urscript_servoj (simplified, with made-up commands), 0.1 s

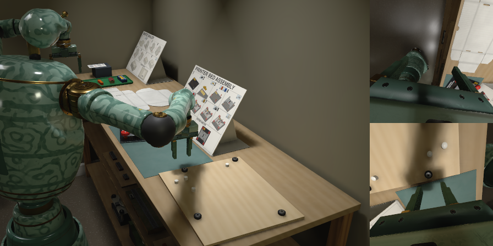R joints 106 102 -101 128 -126 103 -60, 324 -454 73, 1 1 -100, -81 59 0, 46. L joints 143 55 -118 108 149 -109 135, 463 286 239, 0 0 -100, 79 -62 0, 110. Torso joints 258. Base. Camera -659 -1074 720, 78 48 -41, 53 -85 1
right: servoj([1.8485, 1.7886, -1.7617, 2.2290, -2.2065, 1.7910, -1.0540])
right: rq_move(149)
left: servoj([2.4897, 0.9525, -2.0645, 1.8919, 2.5965, -1.9041, 2.3505])
left: rq_move(0)
set_torso([0.258])
set_base([0.000, 0.000, 0.0000])

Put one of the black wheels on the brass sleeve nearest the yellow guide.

right: servoj([1.8118, 1.8204, -1.8057, 2.1950, -2.2116, 1.7061, -1.0757])
left: servoj([2.4855, 0.9512, -2.0647, 1.8894, 2.5935, -1.9025, 2.3482])
set_base([0.000, 0.000, -0.0003])
